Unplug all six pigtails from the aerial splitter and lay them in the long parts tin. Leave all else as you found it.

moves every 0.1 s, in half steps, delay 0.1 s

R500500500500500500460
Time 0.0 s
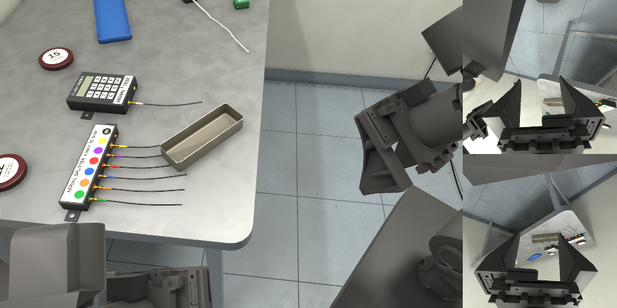C553 R553602314463590525417481447075 L490613264537585538407537507075

R489496507502494501460
R475490516505484505468
R460486528508474506500
R449486535508464506500
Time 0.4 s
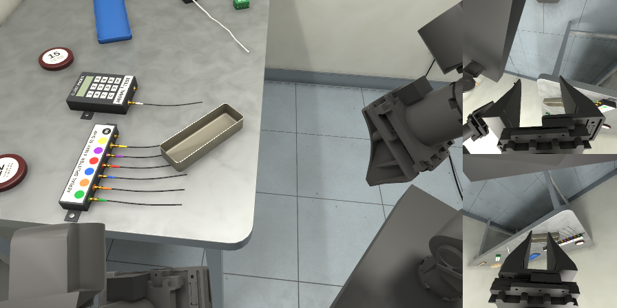C553 R552602316462589523420481443030 L490613264537585538407537507075

R445488538508460506500
R444488540510456506500
R442490541509454504500
R440488541509452504500
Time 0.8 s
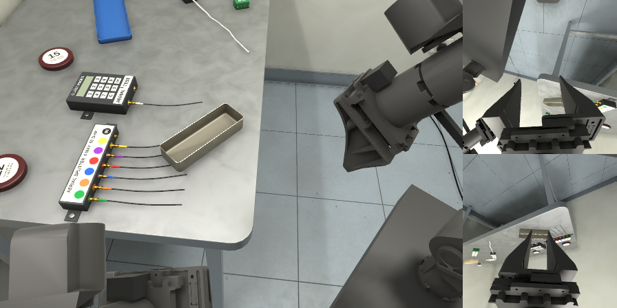C553 R544601321455588517436482426030 L490613264537585538407537507075

R442488541510452506500
R444488540510454506500
R447492536507454504500
R452494530502454501500
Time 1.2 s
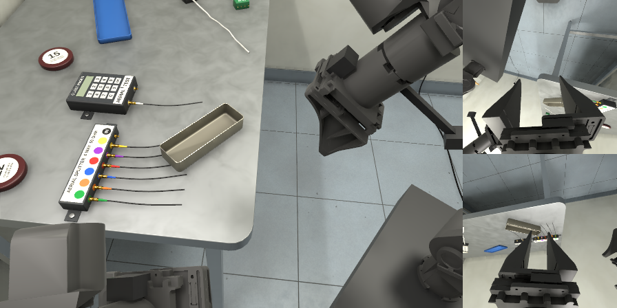C553 R535600327451587508458484411030 L490613264537585538407537507075

R452496532502452501500
R451496535504452501500
R449498535505452503500
R445500536505452505500
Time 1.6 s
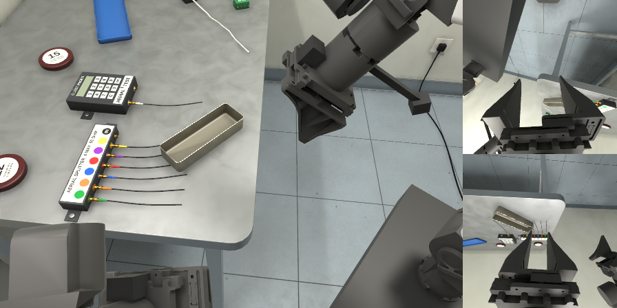C553 R528599333450587496483486402030 L490613264537585538407537507075

R445502536505452505500
R443504537505454505500
R443504537505454503500
R443506537505454503500
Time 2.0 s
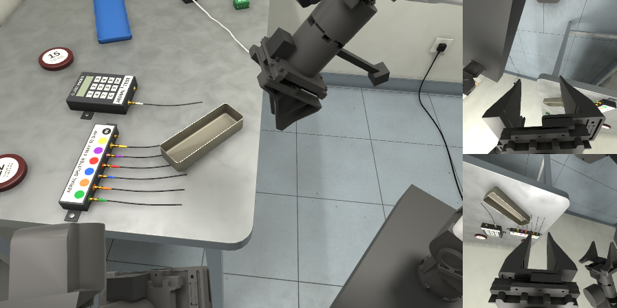C553 R519600339451586486510490401030 L490613264537585538407537507075

R443508538505452505500
R442514541505452505500
R441520543505452505500
R437524544505452503500
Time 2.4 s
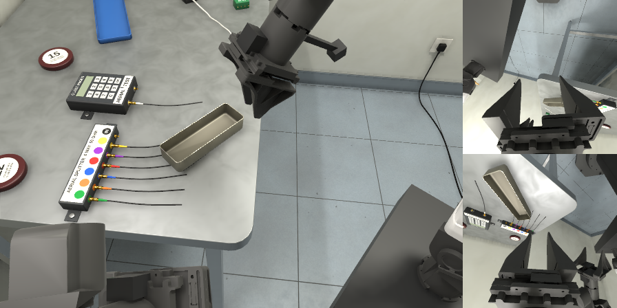C553 R510601346454586476536494407030 L490613264537585538407537507075

R439526544505454503500
R442526539503458503500
R450526533503464503500
R459524526502470501500
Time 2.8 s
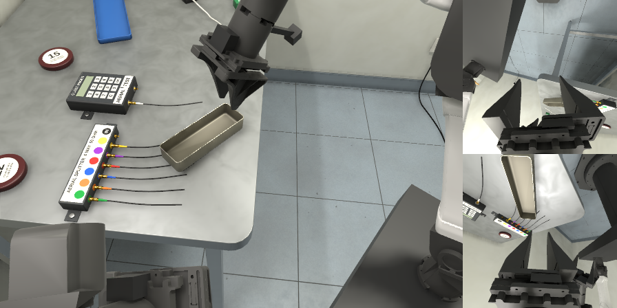C553 R501605354460586468559497419030 L490613264537585538407537507075

R468520520502476501500
R475516516502482500500
R484512510502488500500
R489510507
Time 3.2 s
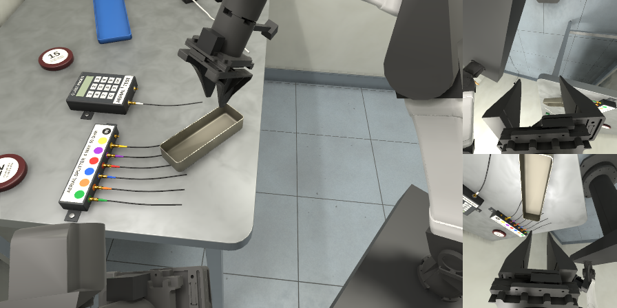C553 R496607358464586465569499427030 L490613264537585538407537507075

hold
hold
hold
R497534497501502496500
R497564495500508492500
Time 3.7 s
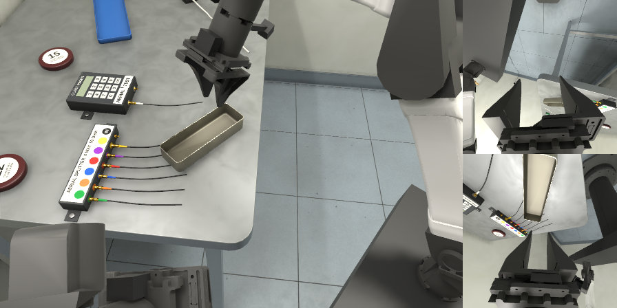C553 R495608358464586465570500428030 L490613264537585538407537507075

R499606488495512487500
R503624485494512485500
R501622487492510485500
R502608489495508487500
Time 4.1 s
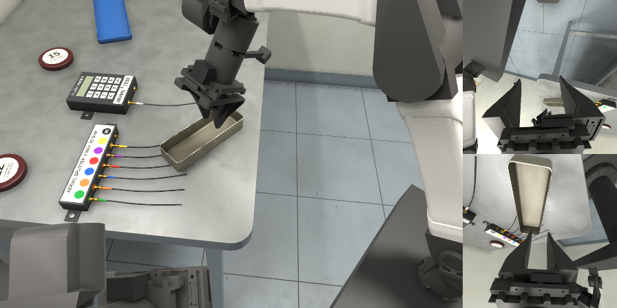C553 R495623357467588466565495424030 L490613264537585538407537507075

R502586491
R506568490
R504550493
R504536493
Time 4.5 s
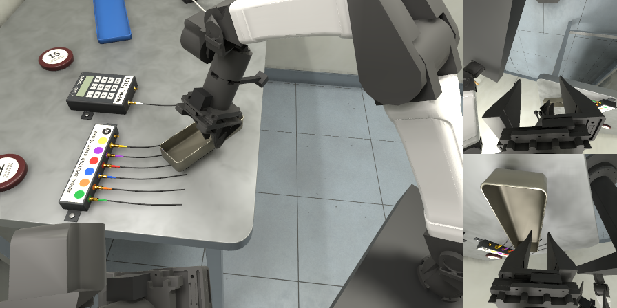C553 R494635356469588465563492423030 L490613264537585538407537507075

R505526495
R505520495
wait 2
R503516495499500496470
hold
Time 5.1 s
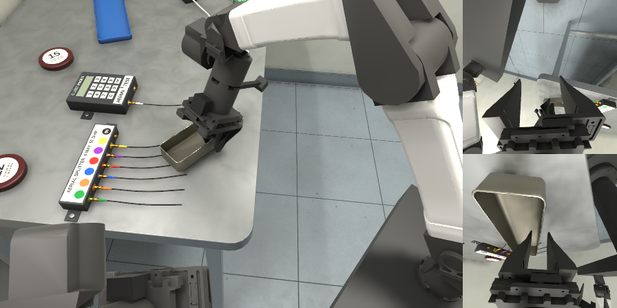C553 R495637356469588465563492423030 L490613264537585538407537507075

hold
hold
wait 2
R504500499500498498500
R503474503502496500500
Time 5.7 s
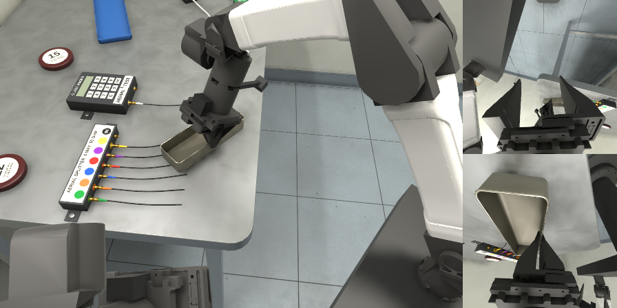C553 R494637356469588465563492423002 L490613264537585538407537507075

R512458505502490501500
R524458506503482503500
R538466505503472503500
R549478500500468502500
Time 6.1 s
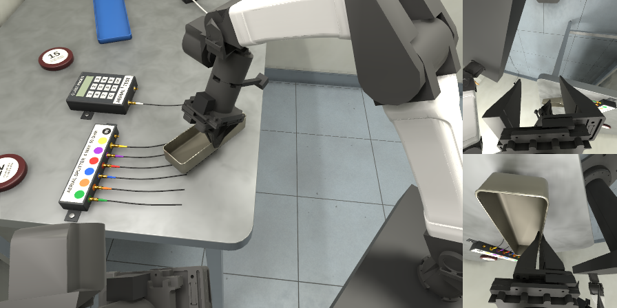C553 R497635355472588463566490426002 L490613264537585538407537507075

R551492498498468500500
R546506495498472499500
R533516500500478500500
R516526506503488503500
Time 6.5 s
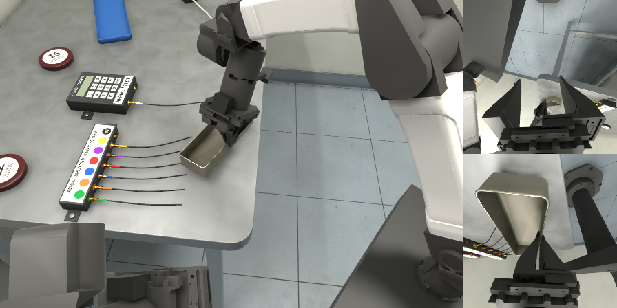C553 R505635355479588457578489439002 L490613264537585538407537507075

R506530509503494503500
R502524508
R501520504
hold
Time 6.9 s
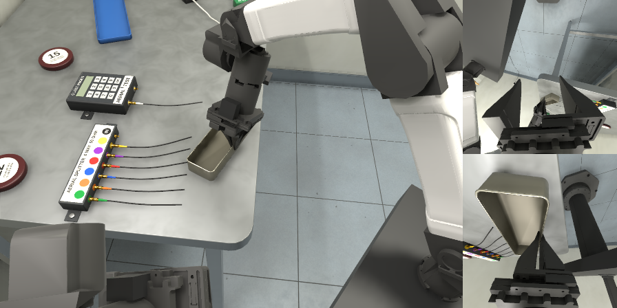C553 R506637356480588457582491443002 L490613264537585538407537507075

hold
R503518503500498500513
hold
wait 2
R502494500500502498500
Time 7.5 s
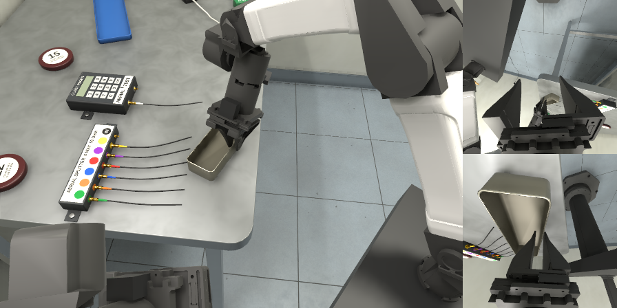C553 R506637356480588458582492443015 L490613264537585538407537507075

R501450496498506500500
R492416494500514502500
R474394496504524509500
R451408502507534511500
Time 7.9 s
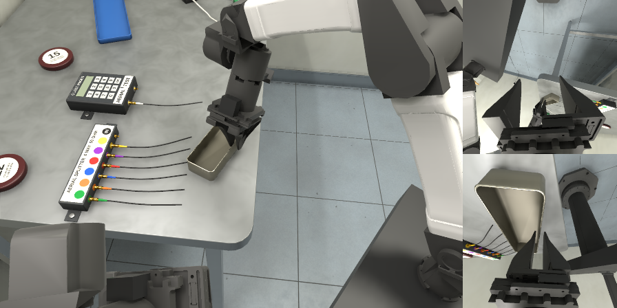C553 R507635355480588456581489442015 L490613264537585538407537507075

R431446502505540511500
R416478502504542507500
R409488508505544505500
R403492509505546505500
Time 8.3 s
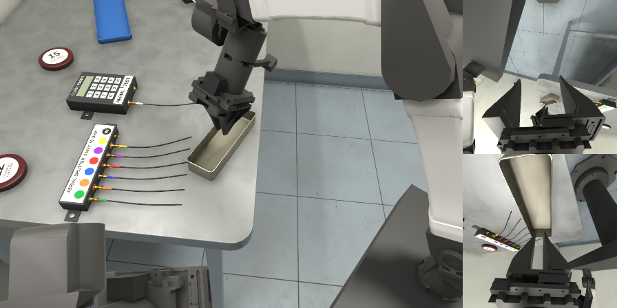C553 R498624355468588464566494425015 L490613264537585538407537507075

R403502509505546505500
R408512504503546503500
R408514504501546504500
R406512504501546506500
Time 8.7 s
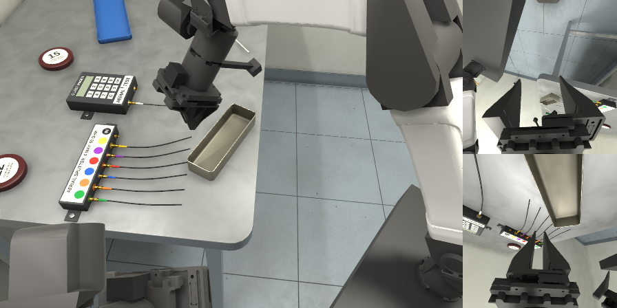C553 R482623356458588477544498410015 L490613264537585538407537507075

R404512505504546507500
R406512502504544507500
R406516502503544505500
R410518501503544505500
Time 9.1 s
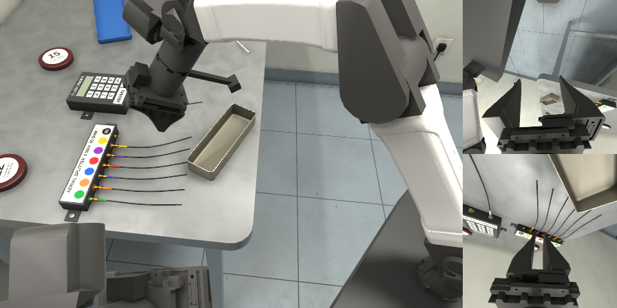C553 R468624357451586490518499402015 L490613264537585538407537507075

R418520501503542505500
R438532499503536503500
R460548497500530500500
R479554497499524496500
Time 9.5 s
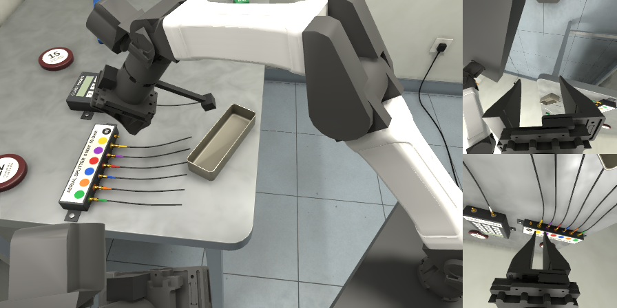C553 R455627357448585504494501400015 L490613264537585538407537507075

R485542499500518498500
R490528500500512500500
hold
hold
